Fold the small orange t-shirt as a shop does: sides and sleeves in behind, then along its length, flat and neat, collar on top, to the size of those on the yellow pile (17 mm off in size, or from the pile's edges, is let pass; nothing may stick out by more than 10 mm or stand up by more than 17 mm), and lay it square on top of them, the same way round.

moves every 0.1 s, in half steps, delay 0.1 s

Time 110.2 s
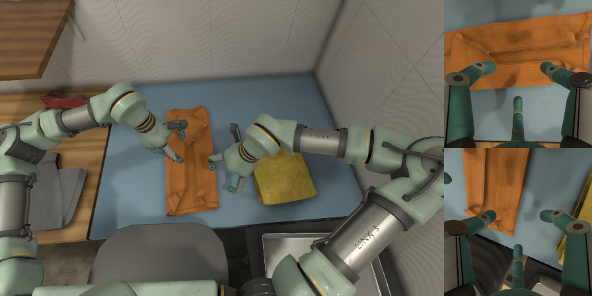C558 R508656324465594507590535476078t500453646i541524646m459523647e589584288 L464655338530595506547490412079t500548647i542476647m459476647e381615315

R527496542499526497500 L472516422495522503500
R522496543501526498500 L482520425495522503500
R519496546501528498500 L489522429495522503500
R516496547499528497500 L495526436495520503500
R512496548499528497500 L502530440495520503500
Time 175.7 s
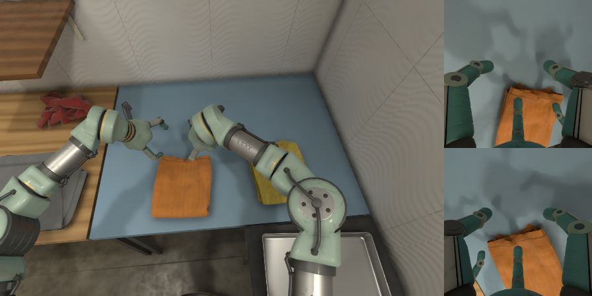C558 R485660350481591536548541422102t500440647i551529647m449529647e545599277 L446660352523589540564455563092t500555647i547473647m454473647e397613267

R480488450484536499500m497502499 L460484466501518504500
R478488449483538501500 L459484464503520505500
R478490449483540501500 L460484460502520507500
R480494450483540501500 L461484458502522507500
R480494450483540501500 L464484455502522507500
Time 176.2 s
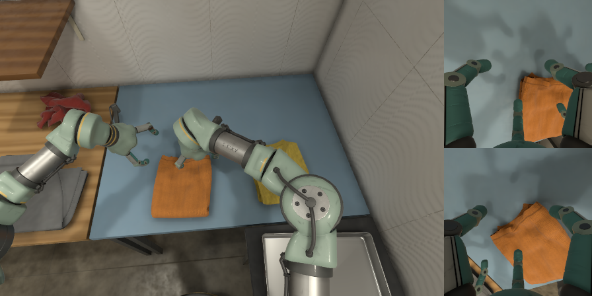C558 R481659340490595530524531408108t500438647i554531647m446531647e541594277 L438657345525589538573457553094t500555647i548473646m453473646e385612263

R480496450481542500500 L465484453502522507500
R482498452481544500500 L465486451502522507500
R481502454481544500500 L466486447502522507500
R484504457480544502500 L469488446502524507500
R484506457480542502500 L472488443502524507500
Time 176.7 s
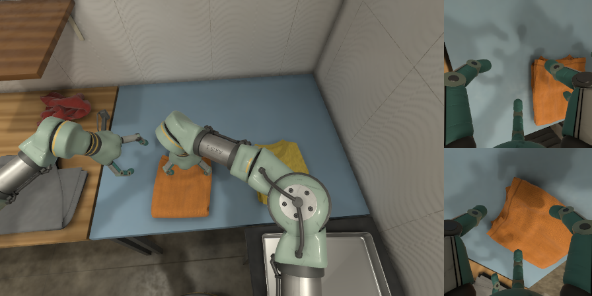C558 R477659330497598519495518402108t500438647i554531647m446531646e535592277 L431654335526590536583460539094t500555647i548473646m453473646e374611257

R485506460480542502500 L474490442502524507500
R486508464481542500500 L478490438502524507500
R486510466483542501500 L478492436502524507500
R489514469483540501500 L483492436502524507500
R491514470485536501500 L485494434502524507500
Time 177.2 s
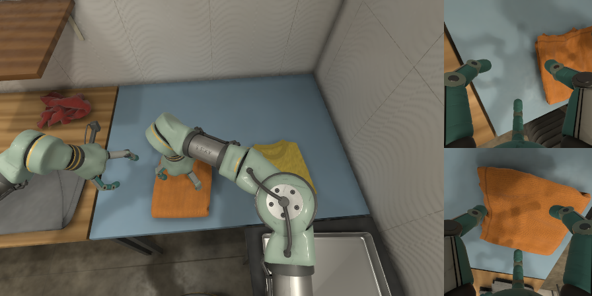C558 R474662322500600506465506406108t500438647i554531647m446531646e531593277 L426653323528590533590464524094t500555647i548473646m453473646e364609250

R492516472487528500500 L490496434502524507500
R491516474492518499500 L490498432502524507500
R492516479 L493498431502524507500
R493514481 L495500431502524507500
R497512484 L498500432502522507500
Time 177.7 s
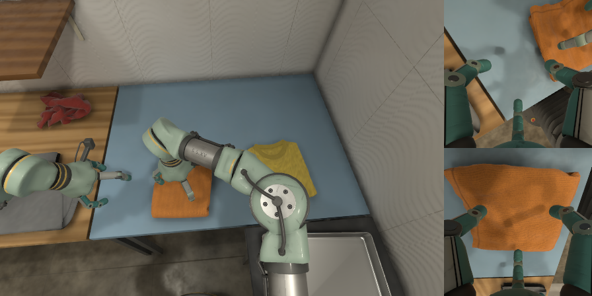C558 R472665318500600500453500412108t500438647i554531647m446531646e530596278 L423653309529591530594468507094t500555647i548473646m453473646e356609243

R498512487 L502502434502522507500
R499514489 L503502436502520507500
R500514494 L505502437500520506500
R501516496 L507502439501518504500
R503518499 L508502442501518504500
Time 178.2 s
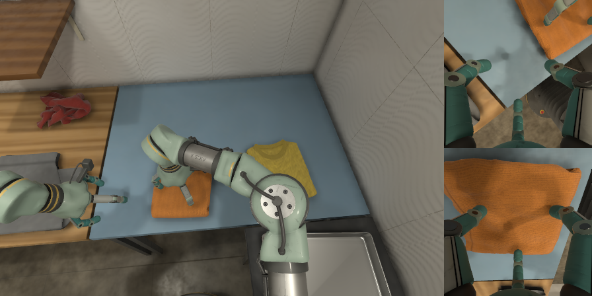C558 R471668316500600500453500412108t500438647i554531647m446531646e530597278 L424654296529592527596472493094t500555647i548473646m453473646e352608238

R503520499 L507504444501516504500
R503520497 L509504446501514504500
R503518497 L509504451501512504500
R503516497 L509502457501512504500
L507500471
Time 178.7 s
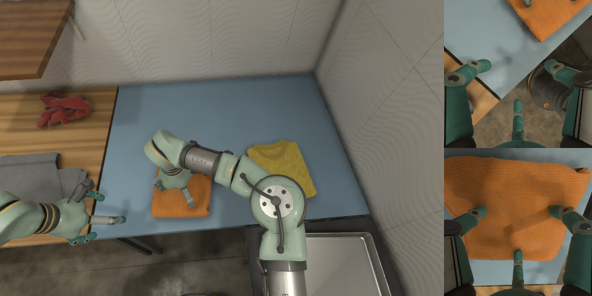C558 R471673316500600500453500412108t500438647i554531647m446531646e530600279 L425655285528593525595475483094t500555647i548473646m453473646e349608235

R501504498
hold
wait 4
R504498499 L504498499
L506498500
hold
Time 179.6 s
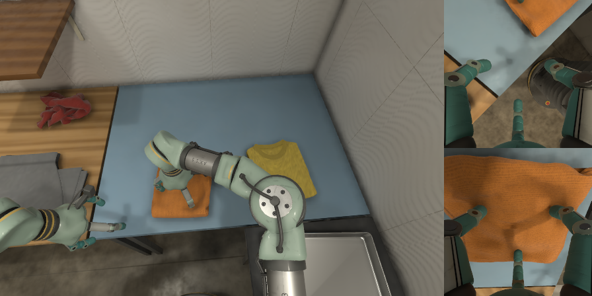C558 R471674316500600500453500412108t500438647i554531647m446531646e530601279 L426655284528593524595476481094t500555647i548473646m453473646e349608234

hold
Rm500499501
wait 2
Rm500499500
hold
R503500499
hold
R503504499
hold
